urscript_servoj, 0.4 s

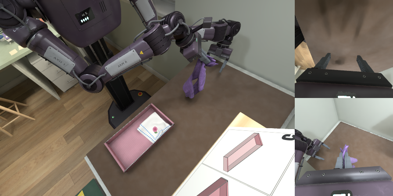R joints 36 -11 -48 87 -37 -73 58, 510 229 316, 51 43 -74, 60 -80 -5, 4. L joints 26 2 45 70 28 -107 32, 479 414 102, 8 -47 -88, 98 18 0, 85. Torso joints 826. Base. Camera 696 -196 736, -46 28 -84, 68 72 -14
servoj([0.6222, -0.1957, -0.8426, 1.5106, -0.6477, -1.2707, 1.0097]) # right
rq_move(246) # right
servoj([0.4599, 0.0414, 0.7787, 1.2164, 0.4875, -1.8647, 0.5659]) # left
rq_move(59) # left
set_torso([0.826])
set_base([0.000, 0.000, 0.0000])

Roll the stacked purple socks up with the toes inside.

servoj([0.7384, -0.2294, -0.9422, 1.3952, -0.7369, -1.1700, 1.0357]) # right
rq_move(255) # right
servoj([0.4588, 0.0411, 0.7766, 1.2197, 0.4882, -1.8674, 0.5671]) # left
set_base([0.000, 0.000, -0.0003])
